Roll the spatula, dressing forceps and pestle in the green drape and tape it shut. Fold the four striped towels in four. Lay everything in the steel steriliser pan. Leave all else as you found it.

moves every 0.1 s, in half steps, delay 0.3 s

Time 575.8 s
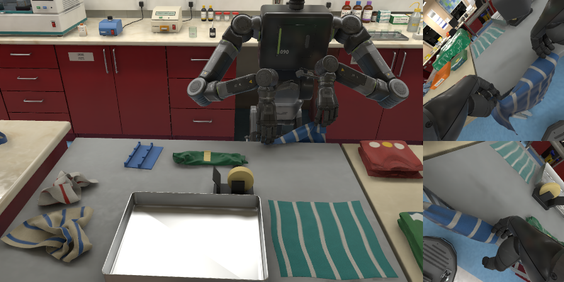C530 R558672558499596528502528404059t515510624i521584625m504584626r487584621l472586609e492645602 L608662562500600500509500600000t515448620i529448624m503442625r488449622l472447609e684642587

hold
hold
hold
hold
hold
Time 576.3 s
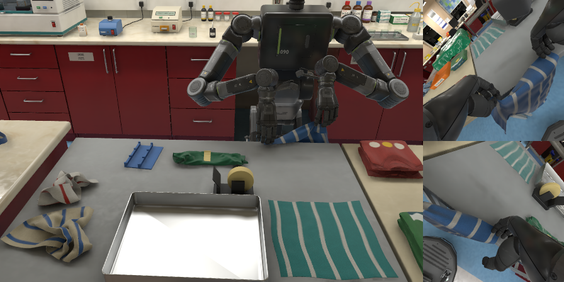C530 R558672558499596528502528404059t515510624i521584625m504584626r487584621l472586609e492645602 L608662562500600500509500600000t515448620i529448624m503442625r488449622l472447609e684642587

hold
hold
hold
hold
hold
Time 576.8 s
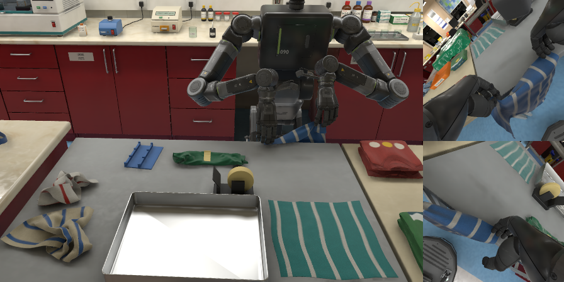C530 R558672558499596528502528404059t515510624i521584625m504584626r487584621l472586609e492645602 L608662562500600500509500600000t515448620i529448624m503442625r488449622l472447609e684642587

hold
hold
hold
hold
hold
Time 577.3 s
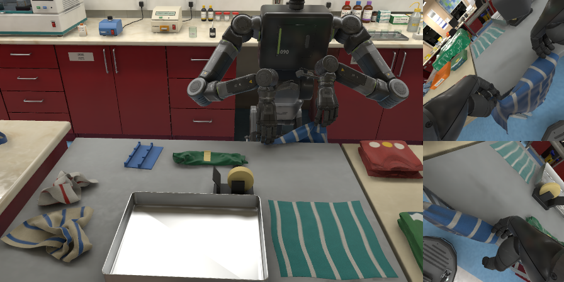C530 R558672558499596528502528404059t515510624i521584625m504584626r487584621l472586609e492645602 L608662562500600500509500600000t515448620i529448624m503442625r488449622l472447609e684642587

hold
hold
hold
hold
hold
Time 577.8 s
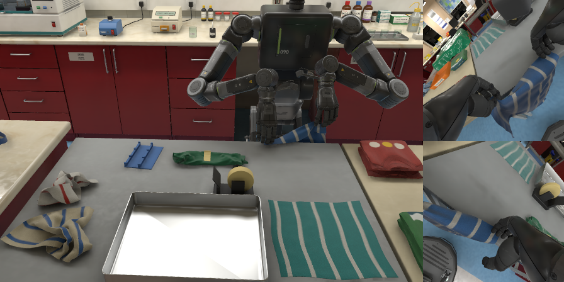C530 R558672558499596528502528404059t515510624i521584625m504584626r487584621l472586609e492645602 L608662562500600500509500600000t515448620i529448624m503442625r488449622l472447609e684642587

hold
hold
hold
hold
R501502503
